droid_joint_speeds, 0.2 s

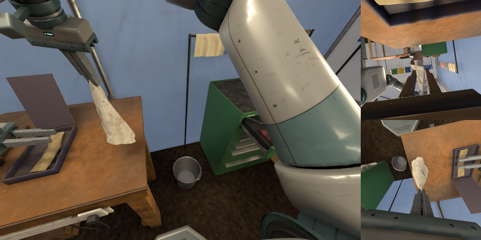R joints 125 -3 -89 81 -76 93 -77, 568 148 418, 35 -2 -94, 31 95 10, 2. L joints 82 71 -96 75 -8 84 -103, 572 391 220, 0 -99 -17, 100 0 0, 30. Torso joints 712. Base. Head -15 42. Camera 136 -18 592, 71 -19 -67, -26 -97 0

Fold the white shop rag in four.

[-0.06, 0.13, 0.07, 0.14, -0.02, -0.15, -0.55, 1.00, 0.00, 0.00, 0.00, 0.00, 0.00, 0.00, 0.00, 0.76, 0.000, 0.000, 0.000, 0.00, 0.00, 0.00]
